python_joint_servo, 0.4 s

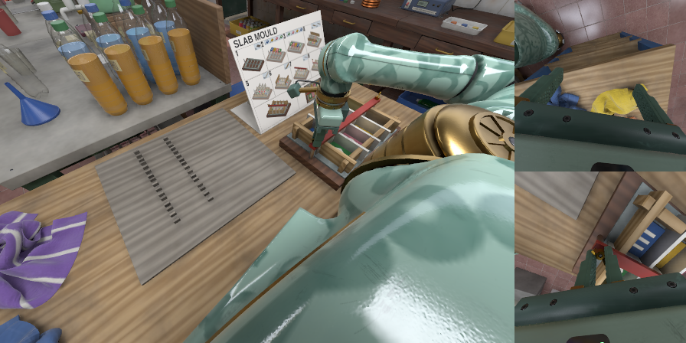R joints 114 111 -106 135 121 -112 26, 271 -451 931, -1 -1 -100, 59 -81 1, 15. L joints 83 128 -72 117 135 -107 -10, 205 578 1012, 1 0 -100, 58 82 1, 110. Torso joints 285. Base. Head -48 54. Camera 137 -54 1310, 39 -44 -81, -74 -67 0
right.servo_j([1.982, 1.939, -1.850, 2.362, 2.108, -1.963, 0.451])
right.gripper.move(0.015)
left.servo_j([1.441, 2.226, -1.262, 2.047, 2.359, -1.868, -0.171])
left.gripper.move(0.110)
torso.move(0.285)
base.move(0.000, 0.000, 0.000)
head.move(-0.837, 0.943)

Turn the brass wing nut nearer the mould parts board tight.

right.servo_j([1.867, 1.926, -1.765, 2.362, 2.094, -1.906, 1.400])
right.gripper.move(0.014)
left.servo_j([1.442, 2.225, -1.265, 2.047, 2.357, -1.867, -0.172])
